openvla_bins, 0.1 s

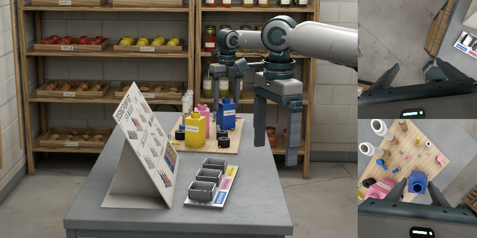R 183 -52 2318, 0 96 27, 92 -10 38, 74. L 212 69 1320, 0 96 27, -36 -25 90, 128. Base. Camera 679, 0 -96 -27

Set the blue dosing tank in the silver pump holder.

128 128 128 128 128 128 67 128 128 128 128 128 128 255 128 128 128
